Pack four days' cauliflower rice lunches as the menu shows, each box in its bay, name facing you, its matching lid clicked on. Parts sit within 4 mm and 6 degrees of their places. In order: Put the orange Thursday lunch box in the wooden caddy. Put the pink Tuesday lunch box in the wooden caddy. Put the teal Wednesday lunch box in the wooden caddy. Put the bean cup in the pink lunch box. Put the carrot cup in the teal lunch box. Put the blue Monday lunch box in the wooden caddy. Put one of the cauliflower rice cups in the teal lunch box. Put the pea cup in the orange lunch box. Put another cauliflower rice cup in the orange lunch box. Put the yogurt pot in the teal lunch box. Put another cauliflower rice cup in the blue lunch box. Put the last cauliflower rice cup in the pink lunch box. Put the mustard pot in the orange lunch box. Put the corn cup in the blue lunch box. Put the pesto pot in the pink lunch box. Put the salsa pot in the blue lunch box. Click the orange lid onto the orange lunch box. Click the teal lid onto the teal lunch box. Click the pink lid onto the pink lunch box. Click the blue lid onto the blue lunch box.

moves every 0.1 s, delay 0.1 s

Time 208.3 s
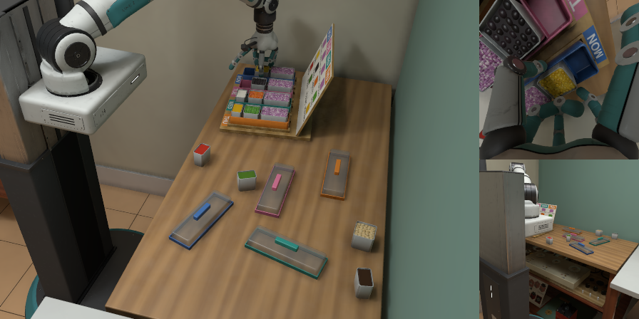C540 R523720649501600502516498599069t500455647i610464630m524533647r476533647l520507594e453612587

R497470477500505500500
R496470461500509500500
R494477447500513500500
R494484440500515500500
R494489439500515501500
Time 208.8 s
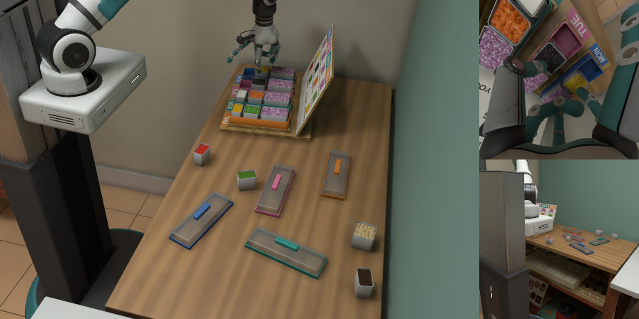C540 R521707624502600502537497593069t500455647i610464630m524533647r476533647l520507594e449592574

R494493439499515501500
R494496438499515501500
R494498438499515500500
R494500438499515500500
R493501438499515501500
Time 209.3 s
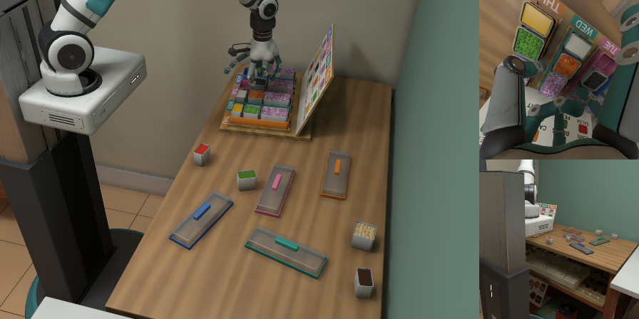C540 R519706594502600501559498580069t500455647i610464630m524533647r476533647l520507594e445580558

R493501438500516501500
R494499438500516500500
R494497438499515500500
R494497438499515501500
R494498438499515501500
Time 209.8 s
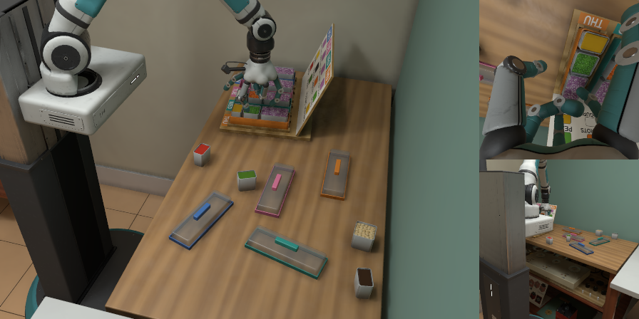C540 R516706560501600501580499560069t500455647i610464630m524533647r476533647l520507594e442574544

R494500438499515500500
R494502438499515500500
R494505439500515500500
R494509440500515501500
R495512444499514501500
